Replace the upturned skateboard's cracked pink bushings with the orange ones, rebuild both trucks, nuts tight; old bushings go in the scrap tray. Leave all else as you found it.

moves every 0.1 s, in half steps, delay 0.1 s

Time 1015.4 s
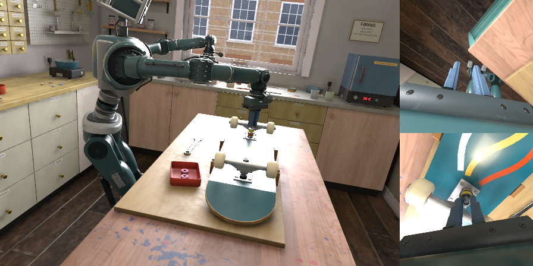C519 R563591559500600500414500450016e501532517 L513565709501600500527500404026e442528726

R500504500500608502500
R500504500500606502500e502492504
R502504500498606502500
R502504500498608502500
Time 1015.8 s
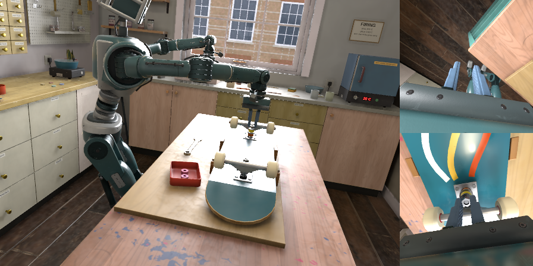C519 R563592559500600500401500515016e501531517 L513565709501600500527500404026e442528726

R502504500500608500500
R502504500500606500500
R502504500498606500500
R502504500498608500500
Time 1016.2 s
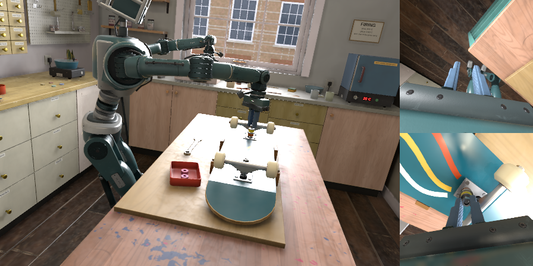C519 R563592559500600500447500585016e501530518 L513565709501600500527500404026e442528726

R502504500498608500500
R502504500498606502500e500494504
R502504500498606502500
R502504500498606502500
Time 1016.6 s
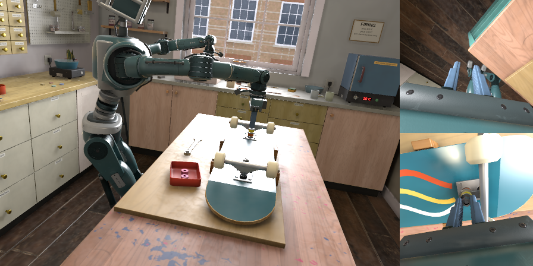C519 R563592559500600500512500599016e501530518 L513565709501600500527500404026e442528726

R502504500498606500500
R502504500498608500500
R502504500498608502500e499488506
R502504500498606502500
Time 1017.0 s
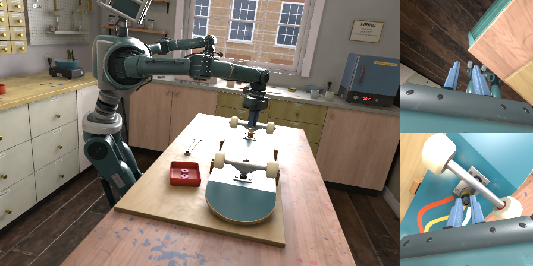C519 R563592560500600500578499563016e501529518 L513565709501600500527500404026e442528726

R502504500498606502500
R502504500498608502500
R500504500500600502500
R500504500500564502500
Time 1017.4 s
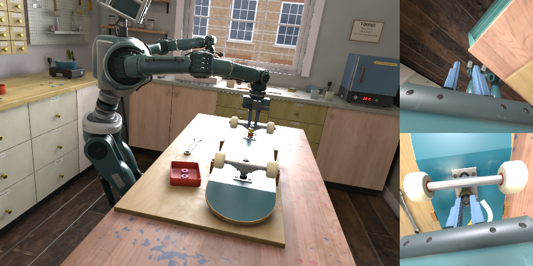C519 R563592560500600500598500481016e501527519 L513565709501600500527500404026e442528726

hold
hold
hold
R500504500500502502510
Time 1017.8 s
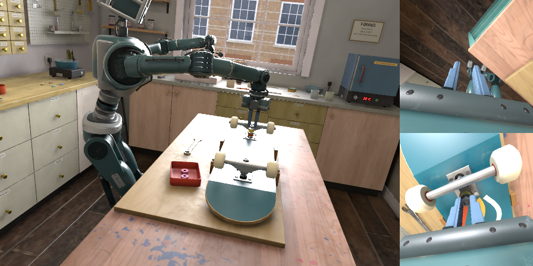C519 R563592560500600500593500463016e501527519 L513565710501600500527500404026e442528726

R500504500500502502507
hold
R500500500500498500500
R500498500
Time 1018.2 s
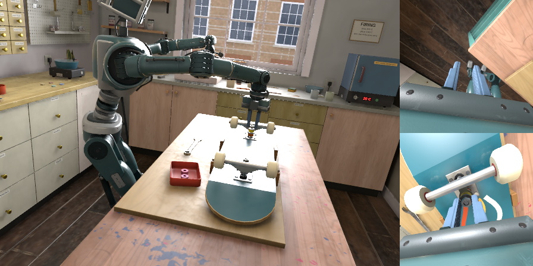C519 R563592560500600500593500462023e501527519 L513565710500600500527500404026e442528726

R500496500
R500496500500476500500
R500496500500434500500
R500500500500402500500
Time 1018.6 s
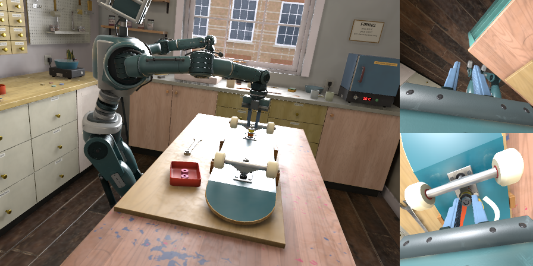C519 R563592560500600500595500469023e501527519 L513565709500600500527500404026e442528726

R500500500502392500500
R498502498502390500500
R500500498500390500500
R500500500500390500500
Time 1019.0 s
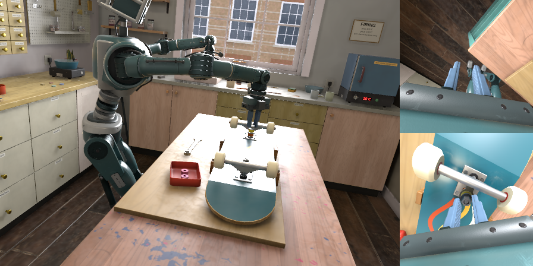C519 R563592559500600500586500551023e501528518 L513565709500600500527500404026e442528726

R500500502502390498500e502498500
R500500500502390498500
R500500500500390500500
R500500500500390500500
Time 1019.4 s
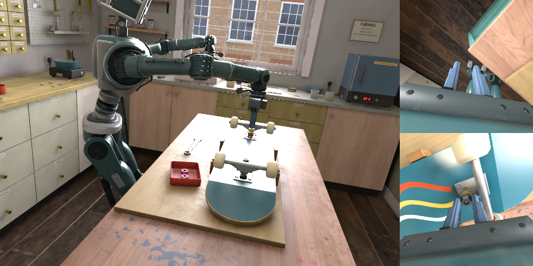C519 R563592559500600500533500594023e501529518 L513565709500600500527500404026e442528726

R500500500500390500500
R500500500502390500500
R500500500502388500500
R500500498500390500500
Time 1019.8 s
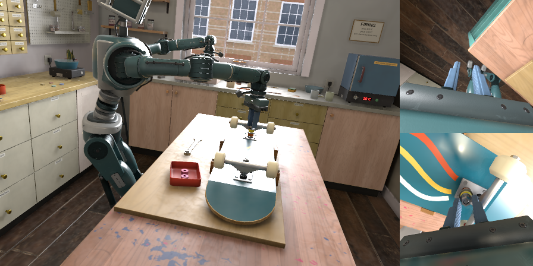C519 R563592560500600500446500584023e501530518 L513565709500600500527500404026e442528726

R500500500500390500500
R500500500502390500500e500500500
R500500500502390500500
R500500500502390498500
